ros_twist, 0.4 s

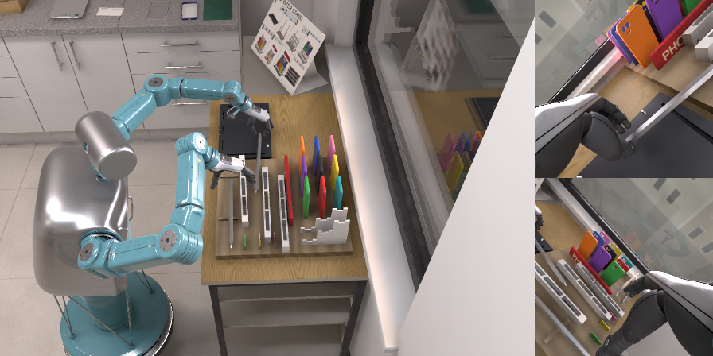R 539 -72 274, 0 0 -100, 100 0 0, 96, tips 15 -12 123, 21 106 124, 4 106 125. L 702 371 52, 0 0 -100, -98 20 0, 24, tips 15 -27 124, 22 -66 126, 4 -66 125. Base. Camera 460 -1119 1466, 12 66 -75, 98 -18 0

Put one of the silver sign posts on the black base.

right_twist: {linear: {x: 0.000, y: 0.000, z: 0.000}, angular: {x: 0.00, y: 0.00, z: 0.00}}
right_gripper: {position: 0.096}
right_thumb: {thumb_x: 0.000, thumb_y: 0.000, thumb_z: 0.000}
right_index: {index_x: 0.000, index_y: 0.000, index_z: 0.000}
right_middle: {middle_x: 0.000, middle_y: 0.000, middle_z: 0.000}
left_twist: {linear: {x: 0.001, y: 0.000, z: 0.052}, angular: {x: 0.00, y: 0.00, z: 0.00}}
left_gripper: {position: 0.025}
left_thumb: {thumb_x: 0.000, thumb_y: 0.000, thumb_z: 0.000}
left_index: {index_x: 0.000, index_y: 0.000, index_z: 0.000}
left_middle: {middle_x: 0.000, middle_y: 0.000, middle_z: 0.000}
cmd_vel: {linear: {x: 0.000, y: 0.000}, angular: {z: 0.000}}
